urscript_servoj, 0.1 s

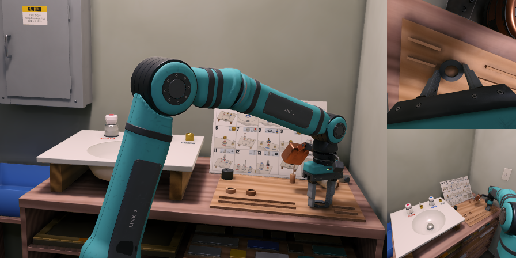R joints 59 12 98 0 71 -82, 418 -604 847, 0 0 -100, -38 92 0, 55. Base. Camera -841 -192 1328, 98 -2 -21, -2 -100 3
servoj([1.0378, 0.2061, 1.7025, 0.0053, 1.2307, -1.4307])
rq_move(128)
set_base([0.000, 0.000, 0.0000])

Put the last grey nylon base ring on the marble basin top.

servoj([1.0029, 0.1727, 1.6796, 0.0051, 1.2864, -1.3955])
rq_move(151)
